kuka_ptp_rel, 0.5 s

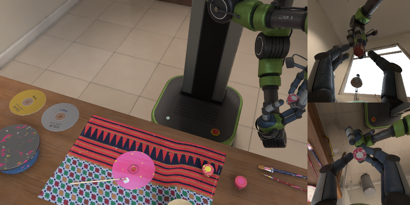R joints -61 54 57 -32 -99 -129, 441 326 123, -14 -13 -98, -99 2 14, 25, tips 0 -21 145, 12 23 146, -12 20 146. L joints 22 4 53 145 -109 -105, 436 320 92, 9 18 98, 42 -90 12, 42, tips 0 30 146, 12 -29 147, -12 -29 147. Torso joints 465. Camera 1110 140 702, -64 -24 -73, -36 93 1

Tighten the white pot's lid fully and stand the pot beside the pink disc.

R: PTP_REL {A1 0.02, A2 -0.10, A3 0.09, A4 0.00, A5 0.01, A6 -0.01}
R: GRIP(9.7)
L: GRIP(42.0)
